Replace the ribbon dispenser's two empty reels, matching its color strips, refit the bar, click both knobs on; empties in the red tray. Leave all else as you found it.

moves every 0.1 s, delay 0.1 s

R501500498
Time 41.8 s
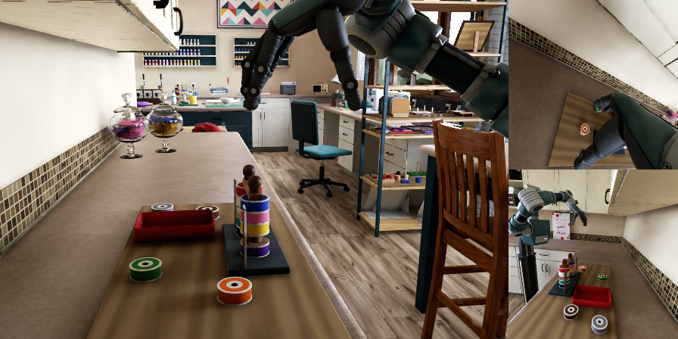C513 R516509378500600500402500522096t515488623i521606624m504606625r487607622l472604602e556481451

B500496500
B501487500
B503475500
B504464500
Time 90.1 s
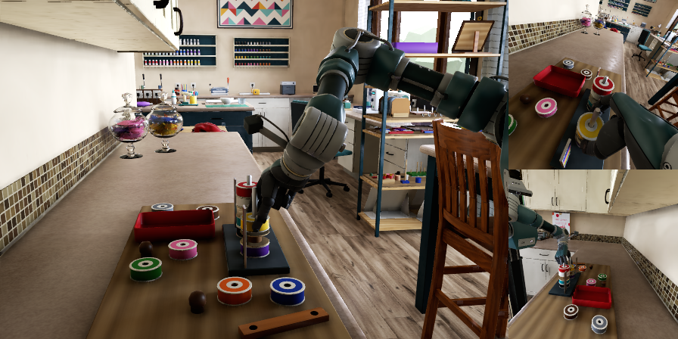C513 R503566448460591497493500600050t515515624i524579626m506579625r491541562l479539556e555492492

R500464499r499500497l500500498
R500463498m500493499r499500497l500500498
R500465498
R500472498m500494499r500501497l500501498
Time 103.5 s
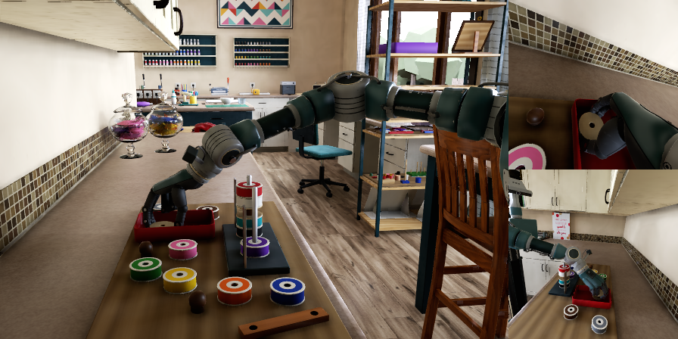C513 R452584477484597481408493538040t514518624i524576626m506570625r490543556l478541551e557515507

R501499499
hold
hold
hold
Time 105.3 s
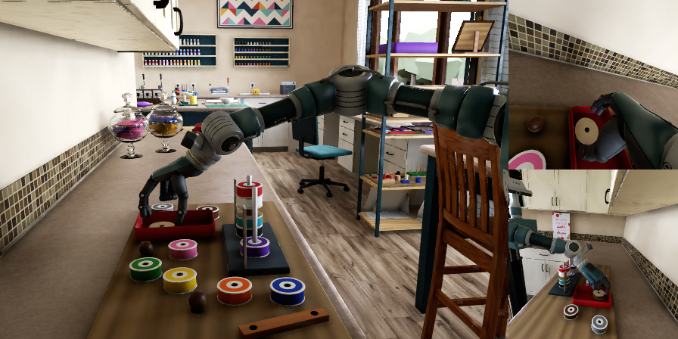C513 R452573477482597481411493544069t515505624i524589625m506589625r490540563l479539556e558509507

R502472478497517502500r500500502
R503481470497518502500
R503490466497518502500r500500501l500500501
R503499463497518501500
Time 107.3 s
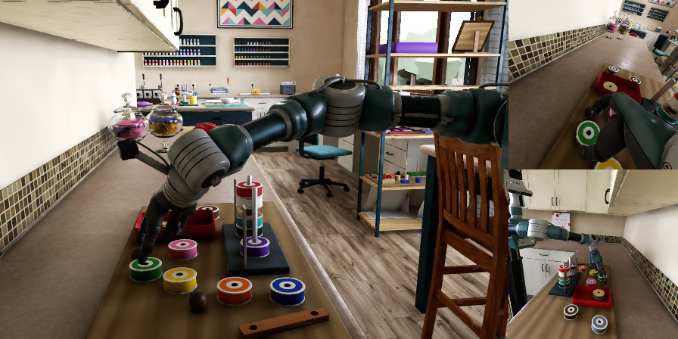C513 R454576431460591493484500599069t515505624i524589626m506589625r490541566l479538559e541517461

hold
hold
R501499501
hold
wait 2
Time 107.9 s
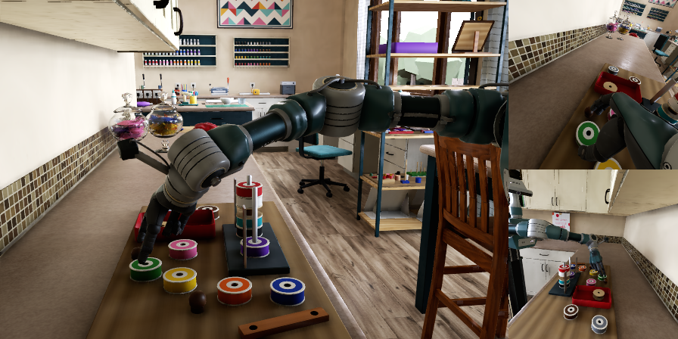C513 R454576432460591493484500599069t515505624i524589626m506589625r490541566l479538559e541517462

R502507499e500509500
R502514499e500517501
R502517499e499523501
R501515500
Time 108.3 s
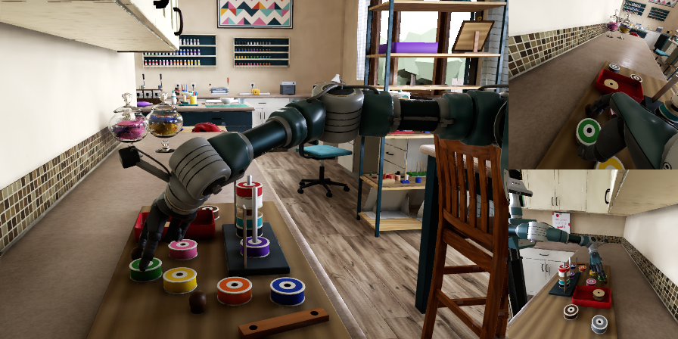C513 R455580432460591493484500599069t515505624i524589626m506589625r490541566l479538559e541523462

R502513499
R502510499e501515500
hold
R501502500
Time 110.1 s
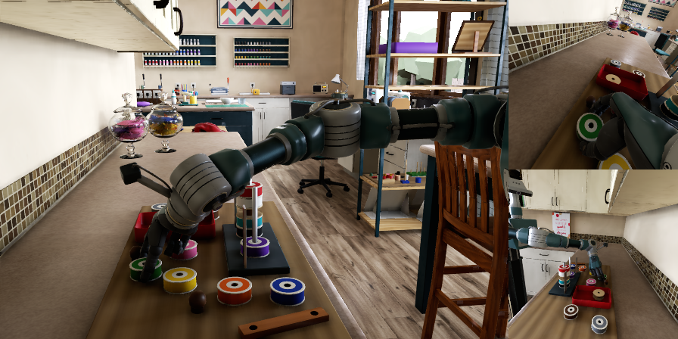C513 R455585432460591494484500599052t515513624i524579626m506580625r490541566l479539559e541528462

Rt501513499i499495499m500494499r500500497l501500497
R501496499l501500497
R501489499t501511499i500493500m500493499r500500497l501501497e500501500
R501484500r500500497l500500498e500502502
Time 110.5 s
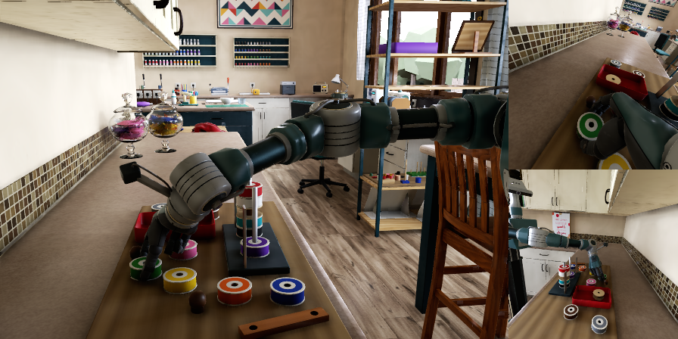C513 R455583431460591493484500599050t515515624i524579625m506580625r490541562l479539556e541528463

R502485500l500500498
R501489499i499494499r500500497l500500498
R501494499
hold
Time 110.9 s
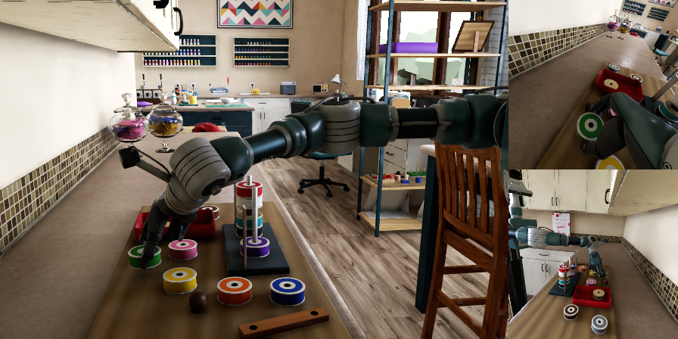C513 R455578432460591493484500599049t515515625i524579625m506579625r491541559l479540553e541527463

Rt500512498r499501498l500501498
hold
hold
R505489501r500501499l500501499
R511477503500501500500
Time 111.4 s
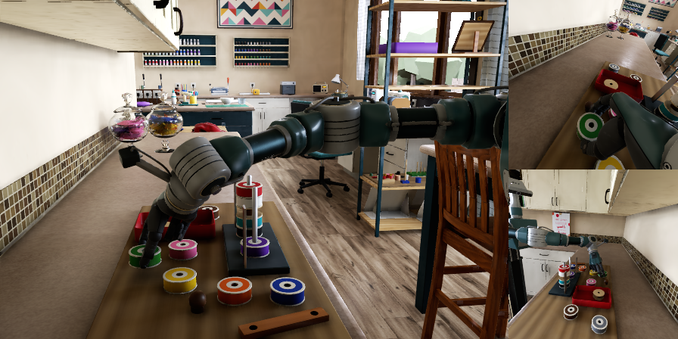C513 R455578432460591493484500599049t515515624i524579625m506579625r490541557l478541551e541526464

R521467507500502500500
R531464509500502500500
R537463512500502500500
R540465513500502500500
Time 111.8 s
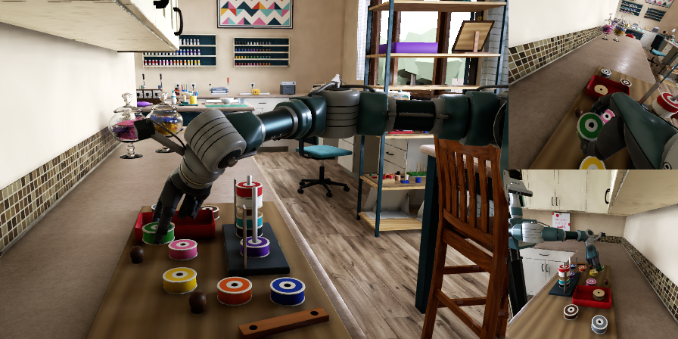C513 R464564435459591494486500599049t515515624i524579625m506579625r490542556l478541551e543517476

R542467513499503499500e512473531
R544469513e515461527
R545471514500503499500e520452524
R547474515e524451521
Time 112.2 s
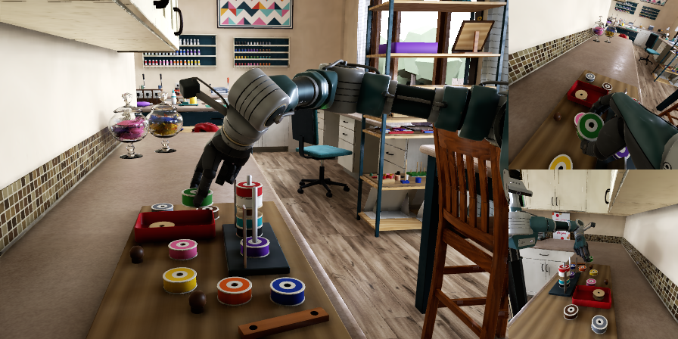C513 R482551441459591495489500599049t515515624i524579625m506579625r490542556l478541551e550502489

R546480514500503499500e526453518
R542487513e526458513
R530498509500502499500e519470506
R518507505e511482501
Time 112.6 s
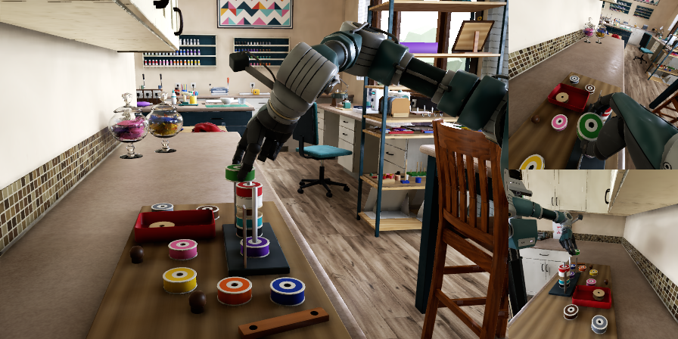C513 R500543448458591497492500600049t515515624i524579625m506579625r490542556l478541551e560485495

R507508501500501499500e504492498
hold
hold
hold
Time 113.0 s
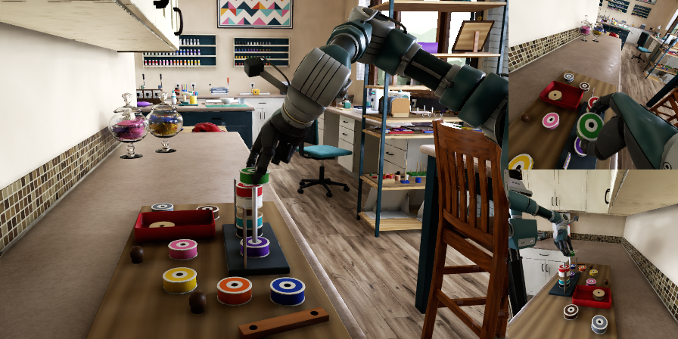C513 R503546449459591497493500600049t515515624i524579625m506579625r490542556l478541551e561483494

hold
R501504498
R501510498
R501515498
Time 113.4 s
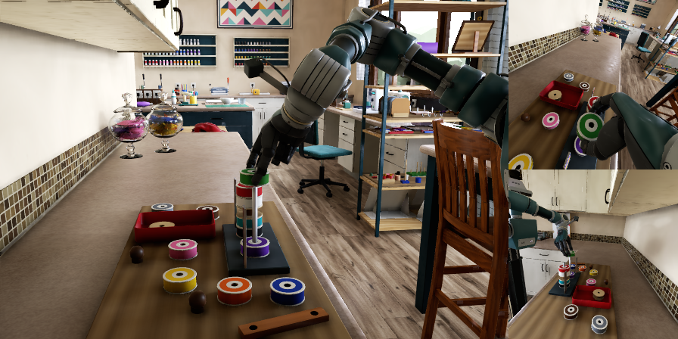C513 R503548448459591497493500600049t515515624i524579625m506579625r490542556l478541551e561484494

R501518499
R501523499
R501529499
R501532499
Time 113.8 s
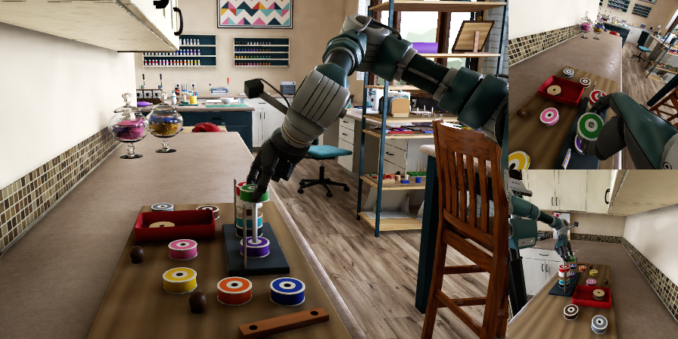C513 R503558448459591497493500600049t515515624i524579625m506579625r490542556l478541551e558488493

R501532499
R501531499
R501529499
R501524499
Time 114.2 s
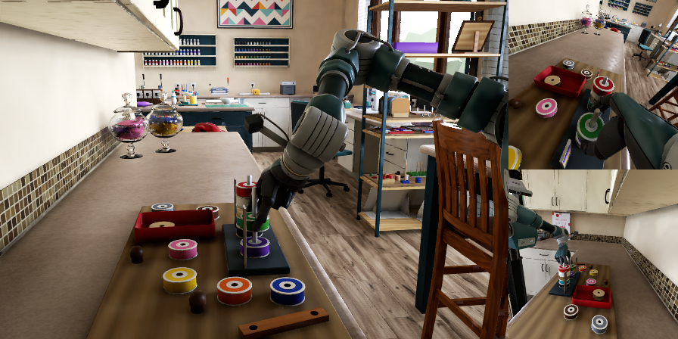C513 R503571448459591497493500600049t515515624i524579625m506579625r490542556l478541551e554496492

R501516499
R501508499
hold
hold
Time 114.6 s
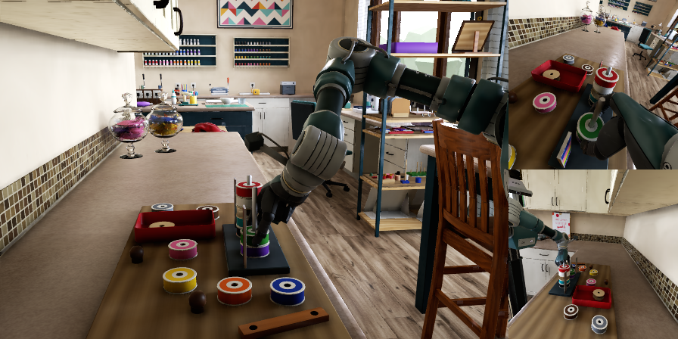C513 R503575448459591497493500600049t515514624i524578625m506579625r490542556l478541551e553498492

Rt502512499r500501499
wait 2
R501500499t500506500i500497500m500497500
R501498499t499500500i500500501m500500501r500499500
Rt500499500i500501500m500501500
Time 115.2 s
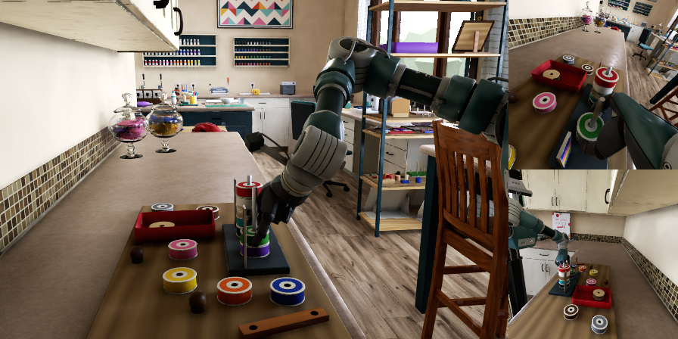C513 R503575449459591497493500600050t515514624i524579625m506579625r490543556l478541551e553498492

R501496498t500499500i500502500m500502500
R501488498t500498499i500502499m500502499
R501478498t500498500i500503500m500503500
R501466499t500492500i500508500m500508500r500499502l501498502
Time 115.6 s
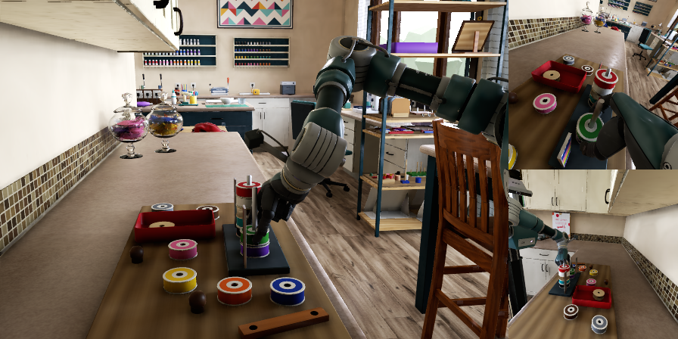C513 R503572448459591497493500600055t515512624i524581625m506581625r490542556l478541551e554495492

R499457498t500493500r500499506l500498505e512475502
R494454494r500499505l500499504
R488458488l500500506
R478469479r500500502l501500504
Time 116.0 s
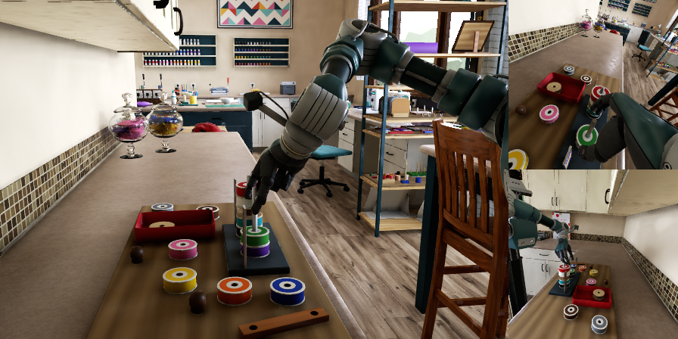C513 R501555447459591497493500600069t515505624i524588625m506589625r490541561l478540555e558486491

R468481471r500500502l501499504
R464496467r500500502l500500502
R464506467r500500502l500500501
R466516470501499501500r500500502
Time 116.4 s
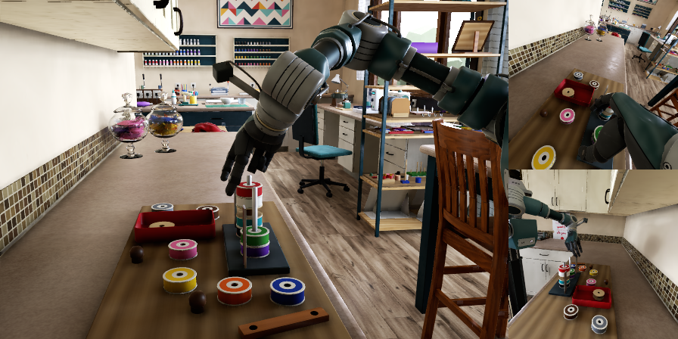C513 R488549435460592497493500600069t515504624i524588625m506589625r490541564l479539559e551488476

R469524472r500500502e482529466
R474533475e481544474
R479539479e483553481
R486541487e487552488
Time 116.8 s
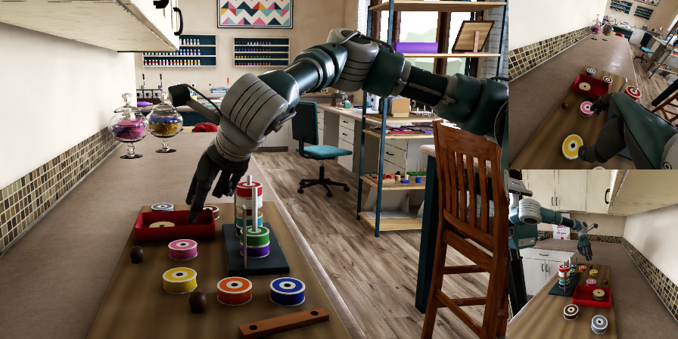C513 R475560424461592497493500600069t515504624i524588625m506589625r490540566l479539559e544505464

R492537492e493545495
R498527496500499501500e496534499
R500518498e498527501
R501509499
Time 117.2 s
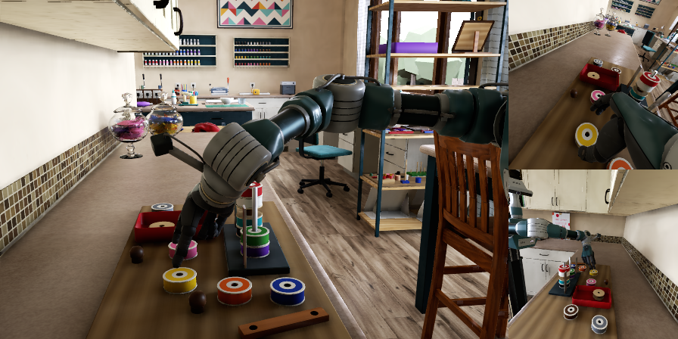C513 R471574421460592497492500600069t515504624i524588625m506589625r490540566l479539559e541520463

hold
hold
hold
hold
R501506500e499510499
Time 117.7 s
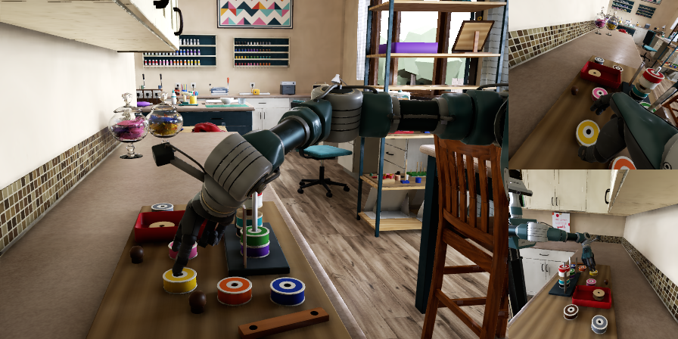C513 R471575421460591497492500600069t515504624i524588625m506589625r490540566l479539559e541521463

R501513499
R501517499e500517498
R501515499e500514498
R502513500e500512499
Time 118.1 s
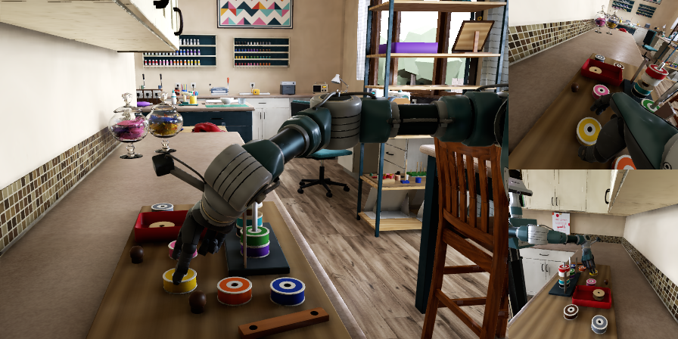C513 R471581421460592497492500600069t515504624i524588625m506589625r490540566l479539559e541527462

R501510500e501508500
R501505500e500504499
hold
hold
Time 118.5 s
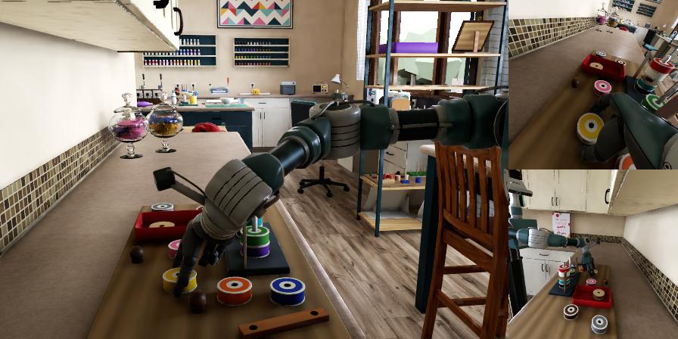C513 R471584421460591497492500600069t515504624i524588625m506589625r490540566l479539559e541529462

hold
hold
Rt500507500i500495500m500495500
hold
Rt500506500i500495500m500495500
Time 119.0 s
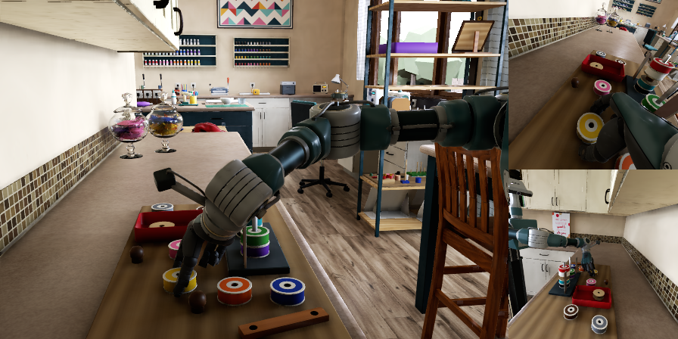C513 R471584421460591497492500600061t515509624i524585625m506585625r490540566l479539559e541529462

Rt500505500i500495500m500495500
Rt500505500i500495500m500495500
Ri500495500m500495500
Rt500499500i500495500m500495500
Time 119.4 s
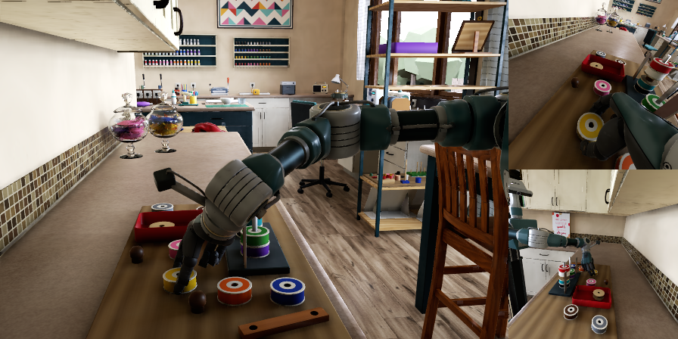C513 R471584421460591497492500600052t515513624i524580625m506580625r490540566l479539559e541529462

Rt500503500i499499500m500499500
Rt501508500i499498500m500498499r500500499l500500499
Rt501514499i499497500m500497499r500500497l501500497
R501496500i500495499m500496499
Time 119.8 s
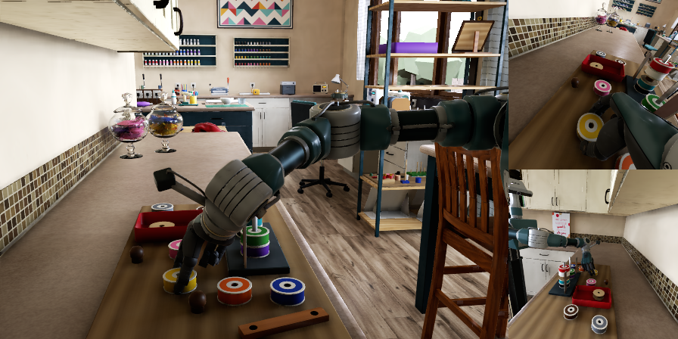C513 R471584421460591497492500600050t515514624i524579626m506580625r490540564l479539558e541529462

R501489500t500512499i500493499m500494499r500500497l501501497
R501485499m500493499r500500497l501500498
R501485499l500500498
R501489499r500500497l500500498
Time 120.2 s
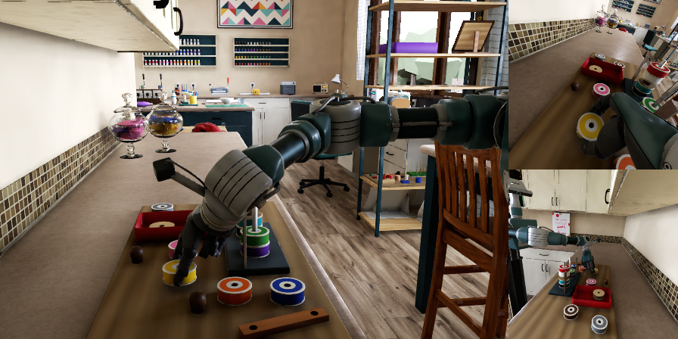C513 R471579421460591497492500600049t515515624i524578625m506579625r491540561l479539555e541526463

hold
Rr499501497l500501498
hold
hold
Rr500501499l500501498
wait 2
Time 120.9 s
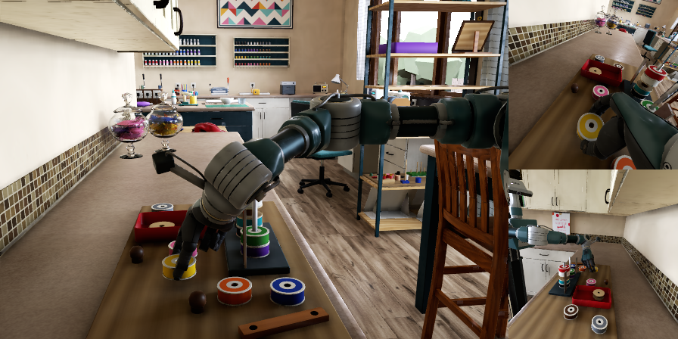C513 R471578421460591497492500600049t515514625i524578625m506579625r490542557l478541551e541525463

R502490500r500501499
R503478501
R507465505
R512458509
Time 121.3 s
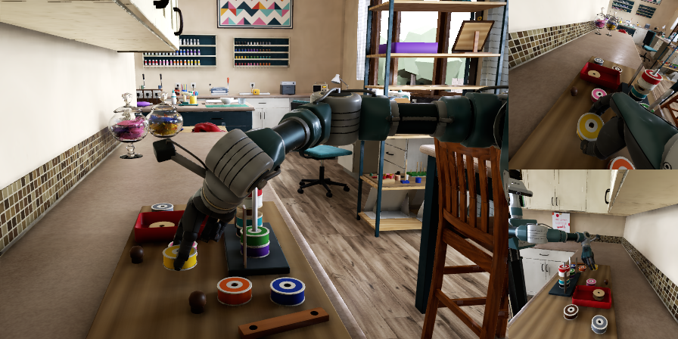C513 R473570422460591497492500600049t515514625i524578625m506579625r490542556l478541551e541521465

R518457515e505466520
R523459519500501500500e510455524
R528463523t502513499e515449526
R532469526e520451529
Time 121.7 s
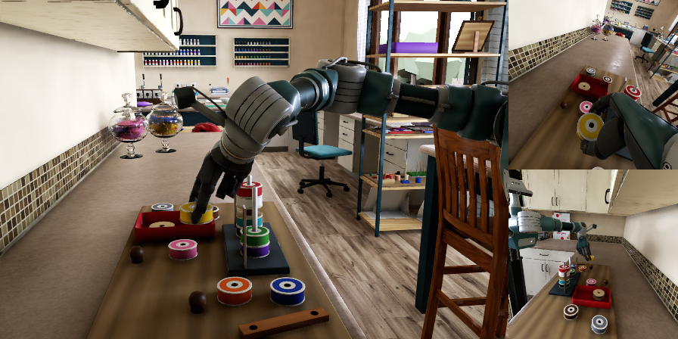C513 R482553429459591497492500600049t515514625i524578625m506579625r490542556l478541551e546503475

R534475529e524456531
R536480531e526463532
R535487530500501499500e527468529
R532494526e526472523
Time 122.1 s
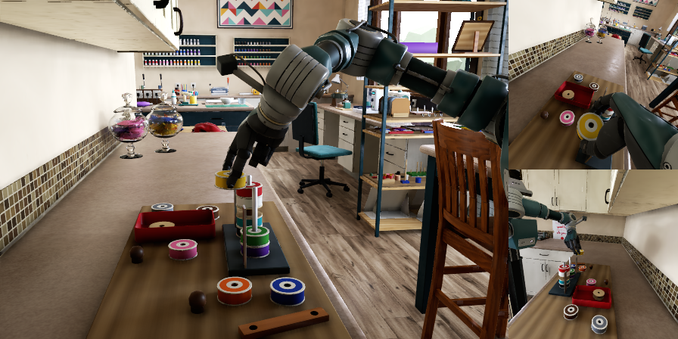C513 R496544443459591497493500600049t515515625i524578625m506579625r490542556l478541551e557486489

R523501518e519479514
R514506510e510490508
R506506503t500512498m500494499e503498504
R502503500
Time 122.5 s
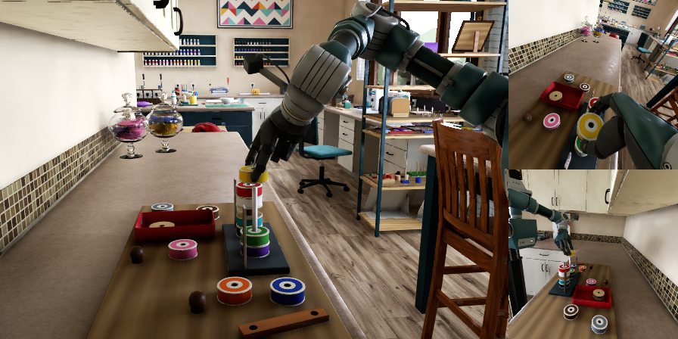C513 R503546448459591497493500600049t515515625i524578625m506579625r490542556l478541551e562481493

hold
hold
hold
R501504499
R501510499
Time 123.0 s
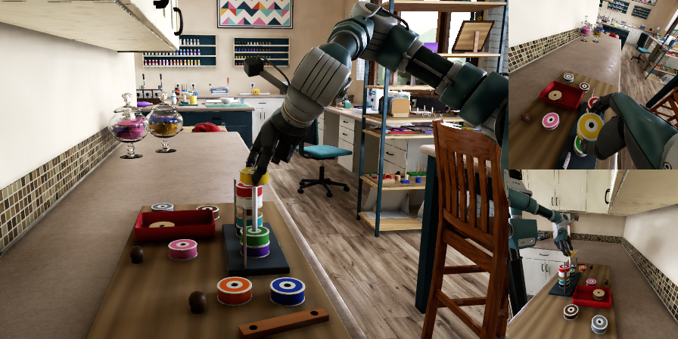C513 R503546448459591497493500600049t515515624i524578625m507579625r490542556l478541551e562481493

R501516499
R501520498
R501526499
R501531499
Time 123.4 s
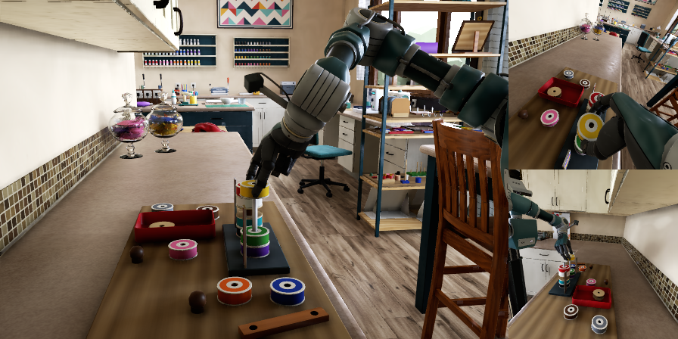C513 R503555449459591498493500600049t515514624i524578625m507579625r490542556l478541551e559485492

R501532499
R501531499
R501525499
R501517499
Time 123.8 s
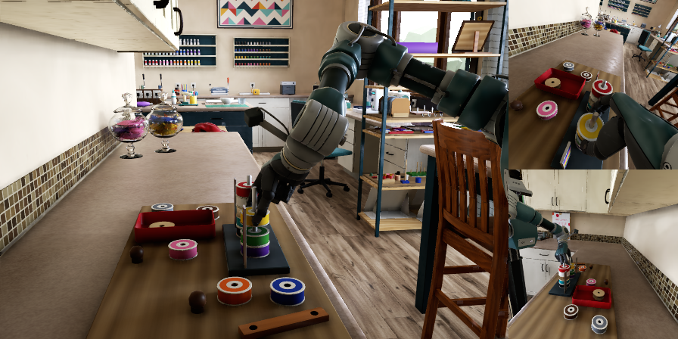C513 R503568448459591497493500600049t515514624i524578625m507579625r490542556l478541551e555492491

R502508499
hold
R501501499
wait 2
R501500499t500506500i500497500m500497500
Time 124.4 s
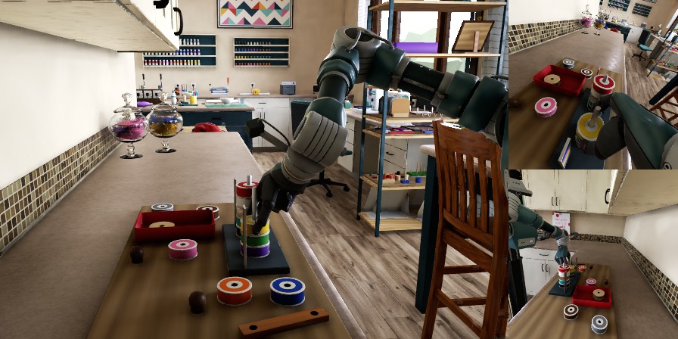C513 R503570448459591497493500600049t515514624i524578625m507579625r490542556l478541551e554493491

R501498499t500499500i500499500m500499500
Ri500501500m500501500
R500496498t500499500i500502500m500502500
R501487498t500499500i500503500m500503500
R501477498t500498500i500503500m500503500
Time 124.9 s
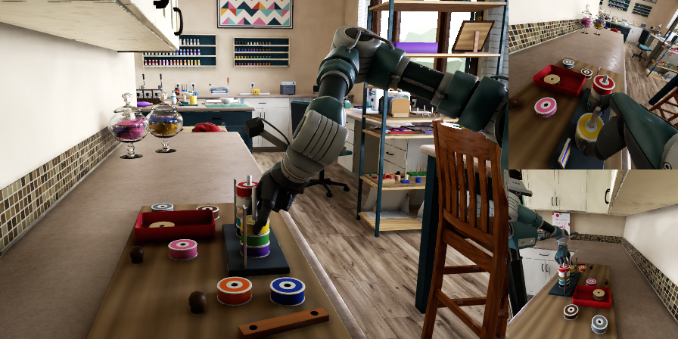C513 R503569448459591497493500600053t515512624i525580625m507581626r490542556l478541551e555492492

R499465499499502500500t500492500i500508500m500508500r500500503l500500502e510481501
R496457500499504500500t500493500i499507500r500499504l500499503
R490456500500505500500r500497504l501498506
R482465501501505500500r500498505l500499503
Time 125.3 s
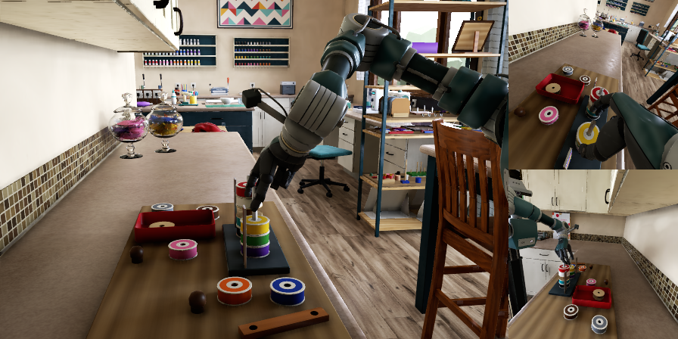C513 R502553449459591498497501600068t515505625i524588626m507588626r490542559l478541553e559484491

R472483502501505500500r500499505
R464502504500505501500l500500502
R461520505500505501500r500500502
R463530505500506501500r500500502
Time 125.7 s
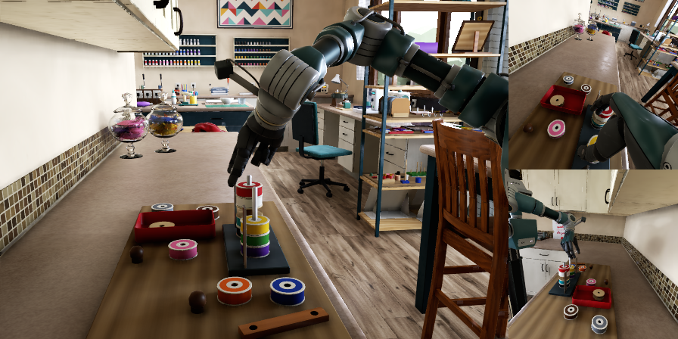C513 R489549450459591501504500600069t515504624i524588625m507589626r490540565l478540557e555487486

R466536504501506501500l500500502
R468538503501506501500
R473538502500505501500
R477535502500505501500l501499501
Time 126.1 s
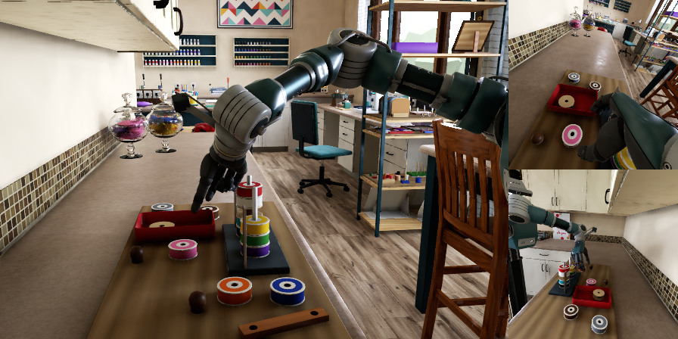C513 R474564452460591505513500599069t515504624i524588625m507589626r490540566l478540559e547500477

R484528501
R491520500501502501500
R497510500
R500503499500501500500
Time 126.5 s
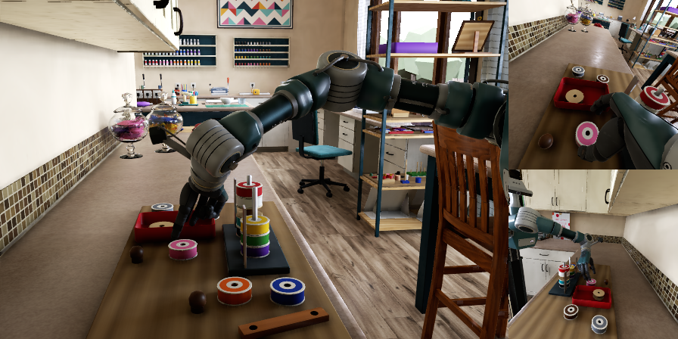C513 R467575453460591508518500598069t515504624i524588625m507589626r490540566l479539560e544507473

hold
hold
hold
R501506498
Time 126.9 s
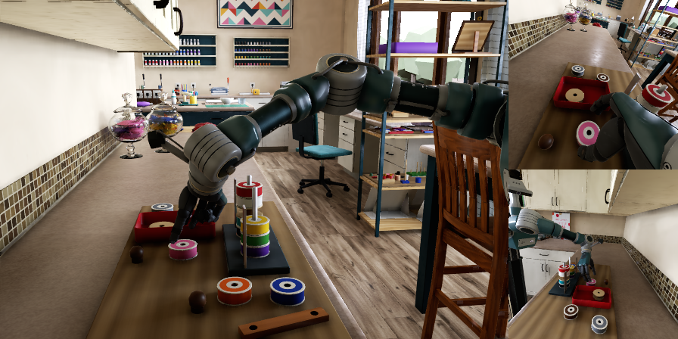C513 R467576453460591507519500598069t515504624i524588625m507589626r490540566l479539560e544508473

R502513498
R502517498
R501515498
R501512498e499514501
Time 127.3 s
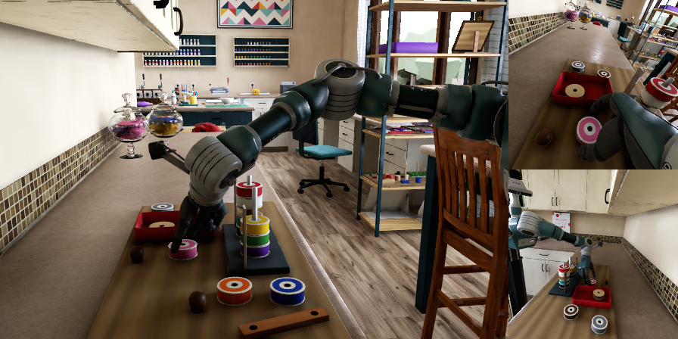C513 R468582453460591507519500598069t515504624i524588625m507589626r490540566l479539560e543511472

R501509499e499515503
R501505500
hold
hold
